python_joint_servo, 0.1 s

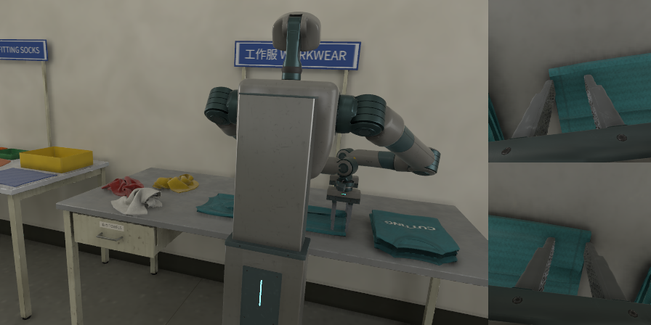R joints 59 39 -81 103 -115 85 62, 558 -200 831, 0 0 -100, 1 -100 0, 45. L joints 56 -11 -96 99 57 -96 111, 322 -203 831, 0 0 -100, -1 100 0, 45. Torso joints 795. Base. Camera -1032 -194 1375, 93 29 -22, 30 -95 5
right.servo_j([1.038, 0.676, -1.411, 1.795, -2.015, 1.491, 1.090])
right.gripper.move(0.045)
left.servo_j([0.972, -0.198, -1.681, 1.722, 0.994, -1.675, 1.938])
left.gripper.move(0.045)
torso.move(0.795)
base.move(0.000, 0.000, 0.000)

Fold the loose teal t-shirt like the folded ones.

right.servo_j([1.026, 0.673, -1.415, 1.783, -2.027, 1.476, 1.084])
left.servo_j([0.961, -0.199, -1.692, 1.705, 0.980, -1.661, 1.930])
